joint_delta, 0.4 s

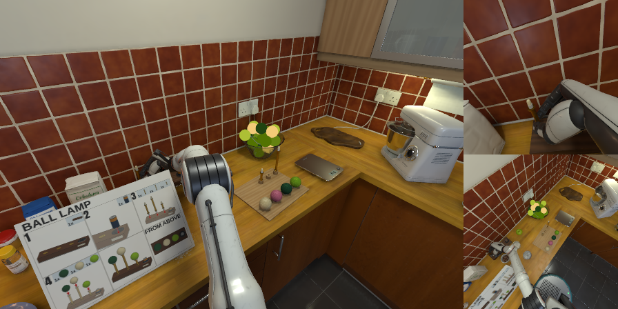R joints 24 50 72 70 45 -56, 879 -124 1000, 32 70 -64, 92 -39 3, 0, tips 20 52 176, 24 79 178, 9 64 89, -15 61 79, -31 59 72. Torso joints 543. Base. Head -42 32. Camera 9 95 1631, 63 -57 -53, -67 -74 0

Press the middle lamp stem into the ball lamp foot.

R500506498504501506500t502516495i503485495m500500500r500500499l501499501
